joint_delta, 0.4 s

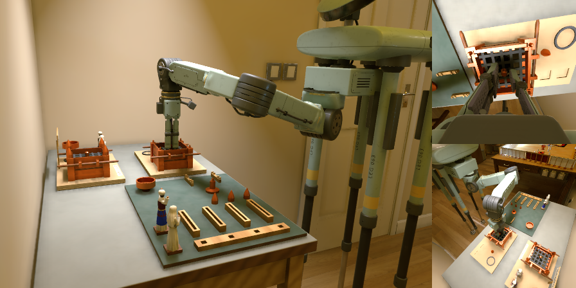R joints -24 106 81 99 72 96 112, 662 -236 97, 0 0 -100, -17 -99 0, 22. Torso joints 591. Base. Camera 1008 834 383, -42 -87 -25, -90 43 3

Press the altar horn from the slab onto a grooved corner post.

R539546501444460510310510
